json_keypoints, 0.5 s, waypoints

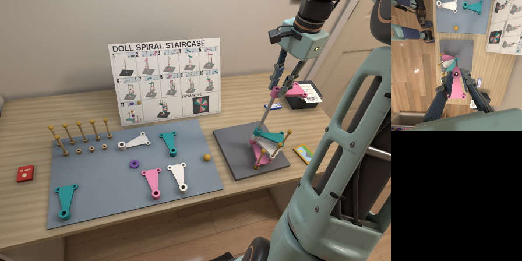R 416 -365 317, 0 -1 -100, 99 10 0, 25. Base. Camera 62 152 770, 52 -37 -77, -47 -88 10
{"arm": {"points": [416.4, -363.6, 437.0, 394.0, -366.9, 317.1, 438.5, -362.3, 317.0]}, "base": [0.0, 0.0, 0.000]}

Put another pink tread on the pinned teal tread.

{"arm": {"points": [410.8, -312.9, 331.3, 396.3, -360.5, 220.2, 436.0, -356.0, 220.4]}, "base": [-0.1, 0.0, 0.000]}
